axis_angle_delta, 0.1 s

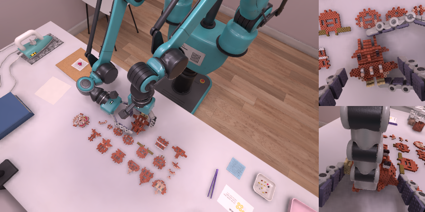R 650 27 29, -10 92 -37, 99 10 0, 89. L 638 42 65, 14 3 -99, 10 -99 -2, 89. Camera 784 190 651, -38 -19 -91, -58 81 7

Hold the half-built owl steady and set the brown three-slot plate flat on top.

right position: 0.0 0.0 -0.1; rotation: -0.94 -0.27 -0.22 0.1; gripper: 8.5
left position: 0.0 0.0 0.0; rotation: 0.63 0.77 0.14 0.1
